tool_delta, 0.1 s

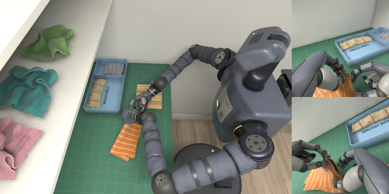R -52 982 678, -20 44 -88, -93 19 30, 31, tips 15 24 124, 23 71 125, 7 70 125, -10 40 66, -21 39 59. L -84 948 649, 0 84 54, 98 9 -15, 0, tips 16 -41 123, 23 -56 125, 6 -56 124, -10 -43 56, -22 -41 50. Base. Camera 1840, 0 78 63, 100 0 0

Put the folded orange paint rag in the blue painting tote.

R500499508500500500494t500503500i500499500m500498500r500500500l501500500 L500500500t501493498i499504499m500503499r500500500l500500500 B500500500
